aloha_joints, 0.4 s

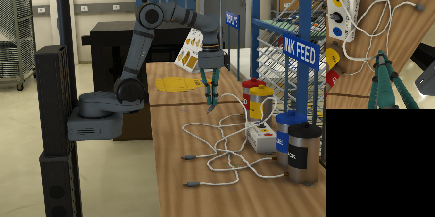R joints 31 -41 11 99 -26 81 16, 517 -33 154, 2 -3 -100, -47 -88 2, 12. Torso joints 725. Base. Camera 250 -1930 636, 4 97 -25, 100 -5 -3
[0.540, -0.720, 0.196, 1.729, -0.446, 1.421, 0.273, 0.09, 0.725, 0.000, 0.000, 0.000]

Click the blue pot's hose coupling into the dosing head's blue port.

[0.627, -0.829, 0.121, 1.872, -0.365, 0.976, 0.498, 0.00, 0.725, 0.000, 0.000, 0.000]
